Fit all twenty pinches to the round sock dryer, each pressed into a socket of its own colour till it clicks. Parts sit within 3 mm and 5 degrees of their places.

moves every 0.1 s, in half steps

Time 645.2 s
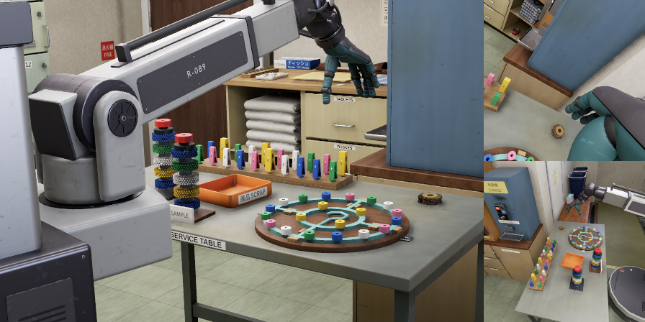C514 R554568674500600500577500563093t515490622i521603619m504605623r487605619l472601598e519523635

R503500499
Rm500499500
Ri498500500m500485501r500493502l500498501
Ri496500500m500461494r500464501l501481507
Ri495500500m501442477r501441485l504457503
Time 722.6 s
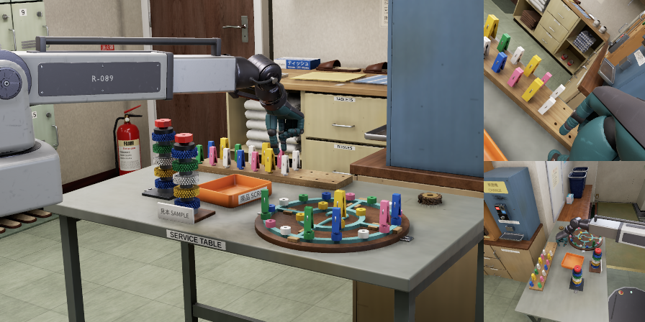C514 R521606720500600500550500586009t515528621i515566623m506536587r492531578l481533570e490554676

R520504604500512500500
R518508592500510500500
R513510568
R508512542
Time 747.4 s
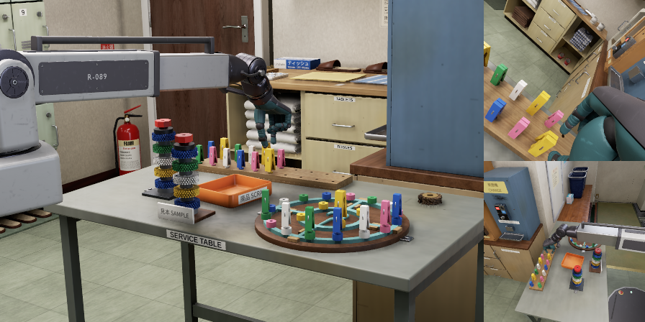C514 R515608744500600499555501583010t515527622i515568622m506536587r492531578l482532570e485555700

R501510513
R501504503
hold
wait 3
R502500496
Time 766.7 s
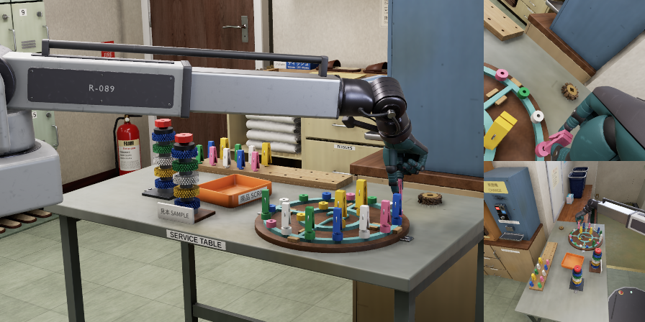C514 R578613646497600499555503584000t515537621i516563622m507532570r492528564l483531556e543559618

R502512501
R502512501
R500510500
hold
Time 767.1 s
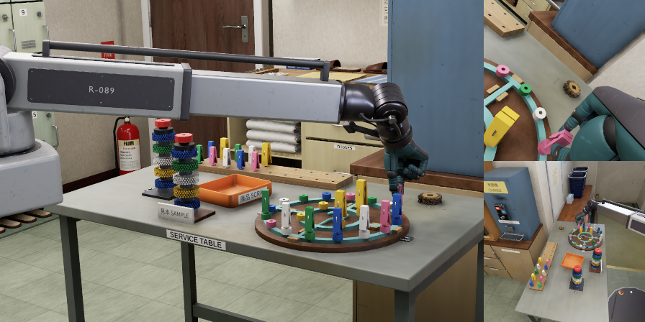C514 R579616646497600499555503583000t515537621i516563622m507532570r492528564l483531556e543562618

hold
hold
R499506502t501514494i502486496m500500501r500501499l501500502
R499514502t503526487i505473490m500500502r500501500l501500503
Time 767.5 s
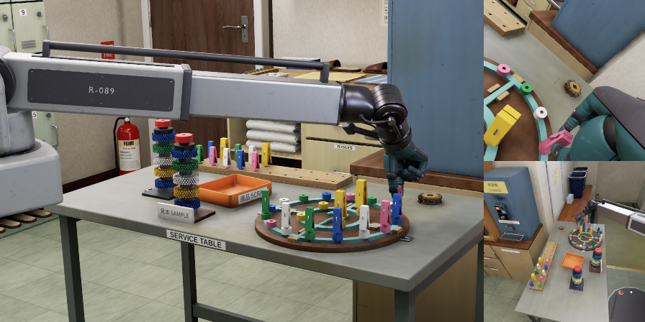C514 R578617646497600499555503583000t515537621i516563622m507532571r492529564l483531556e543562618

R502520501t505535478i507463482l501500502
R502528501i508462482m500501500r500500499
R500530500t506534480m500500499
R500528500t506534479
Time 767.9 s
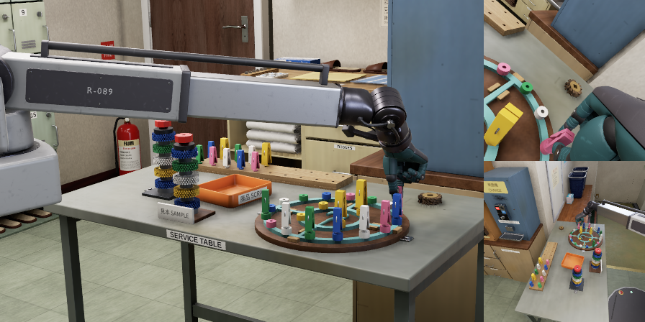C514 R578618646498600499555502583000t515538620i516563622m507533571r492529565l483531557e543564618

R502522501m500500499r499500498l501500500
R502514501
R502512501
hold
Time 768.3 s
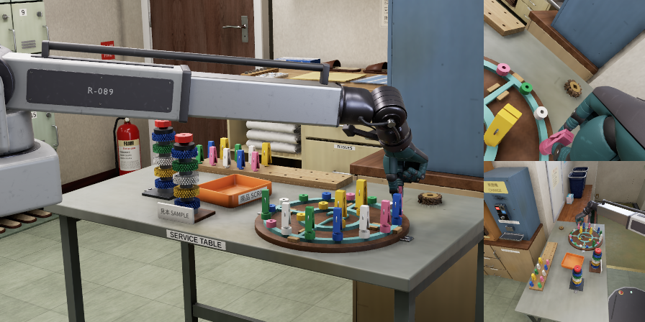C514 R578617646498600499555502583000t515538620i516562622m507533570r492529565l483531557e543563618

R500514500
hold
R500512500
R500504500
R500494500
R500494500
Rt506536477i507464482r500500498l500500501
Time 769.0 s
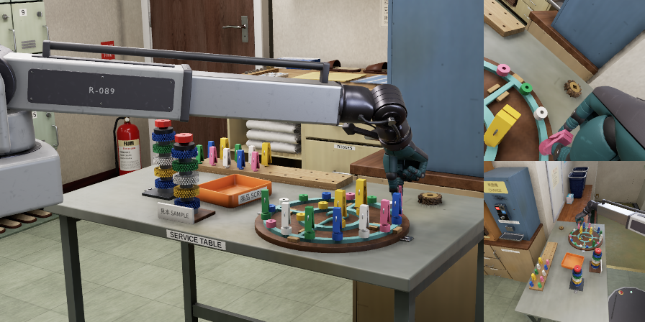C514 R578617646497600499555503583000t515538621i516562622m507533570r492529565l483531557e543562618

hold
R502498501
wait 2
R500502500t503520491i503481494r500500499
R500506500t499500500i499500500r499500500l501500500
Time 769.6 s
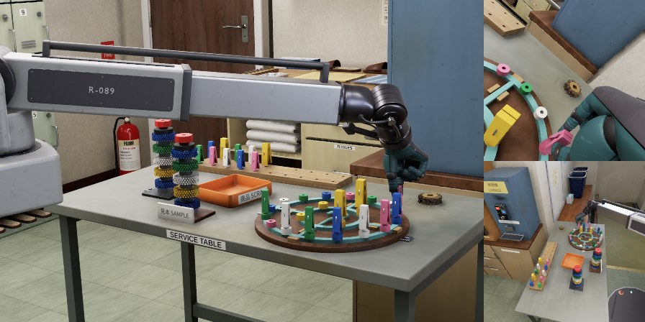C514 R578617646497600499555503583000t515537621i516562622m507533570r492529564l483531557e543562618

Rt500499500i500501500r499500500l501500500
R502498501r500500499l501500500
R502488501t500500499i501500500r500500499l500500501
R498476504t500500499l500500501
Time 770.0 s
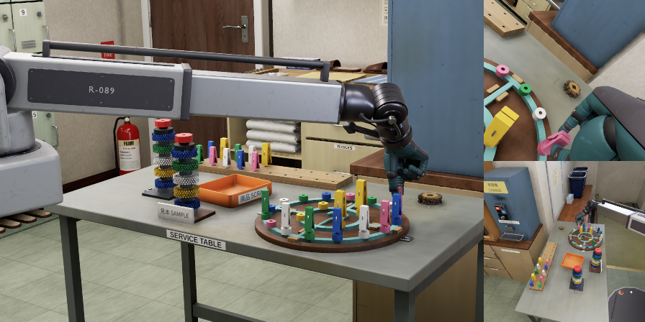C514 R579615646497600499555503583000t515535621i516564622m507533570r492529564l483531557e543561618

R489462517t500499499i500501500l500500501
R476456536t500499500
R457468562i499500500
R442484582t500496501i499501500m500502505r500501504l500501504
